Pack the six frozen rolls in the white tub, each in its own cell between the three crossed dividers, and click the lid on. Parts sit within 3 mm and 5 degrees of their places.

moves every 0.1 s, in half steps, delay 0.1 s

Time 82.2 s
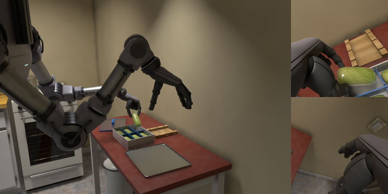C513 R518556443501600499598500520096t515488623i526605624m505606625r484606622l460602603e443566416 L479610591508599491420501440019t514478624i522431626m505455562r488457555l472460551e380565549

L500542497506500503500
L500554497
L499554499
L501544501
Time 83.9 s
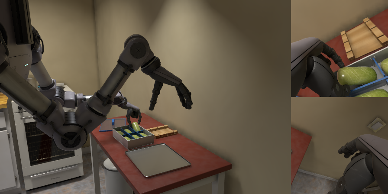C513 R518556443501600499598500520096t515488623i526605624m505606625r484606622l460602603e443567416 L479622591506600494420502440023t514481624i523429626m505455562r488457555l472460551e383570542

L435450507491512495500i501491500m500501509r500501505l500501504
L415460508489514495500r500501505l500501505
L418474505486514495500t500501500m500500505r500501505l500501504
L435492501487510496500r500501505l500501504
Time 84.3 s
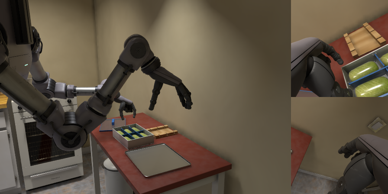C513 R518556443500600499598500520096t515488623i526605624m505606625r484606622l460602603e443566416 L468613592509599489416501446036t515489624i524419626m505457571r488459561l473461555e366558555

L455504501491506497500l500501502
L477508498m500500501
L492504500499502499500
hold
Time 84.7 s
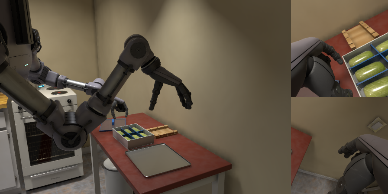C513 R518556443501600499598500520096t515488623i526605624m505606625r484606622l460602603e443566416 L458612592510598482413500450036t515489624i524418626m505457574r489460566l473462559e356543564

hold
L508486494499500504500
L519474485500500508500
L542478465499498516500
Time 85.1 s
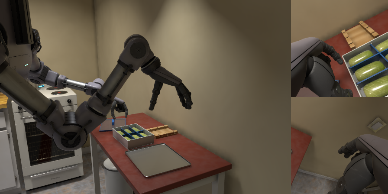C513 R518556443501600499598500520096t515488623i526605624m505606625r484606622l460602603e443566416 L458612592510598482413499450036t515489624i524418626m505457574r489460566l473462559e356543565

L558496448498498520500
L573514435496498524500
L575526436498500528500
L569536439496500527500
